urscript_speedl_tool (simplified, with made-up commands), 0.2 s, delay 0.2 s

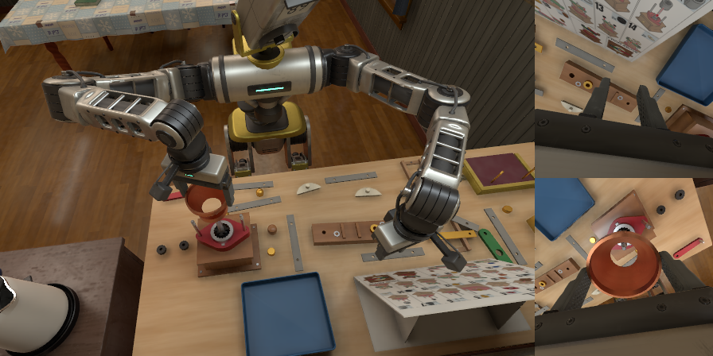R -152 518 322, 0 100 0, -97 0 25, 95. L 239 605 225, 0 100 0, -94 0 -35, 39. Base. Camera 827, -4 82 57, 100 4 0

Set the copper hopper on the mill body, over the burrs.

right: speedl(in_tool([0.001, 0.001, 0.131, 0.00, 0.00, 0.00]), a=5)
right: rq_move(59)
left: speedl(in_tool([0.000, 0.000, 0.000, 0.00, 0.00, 0.00]), a=5)
left: rq_move(165)
set_base([0.000, 0.000, 0.00])
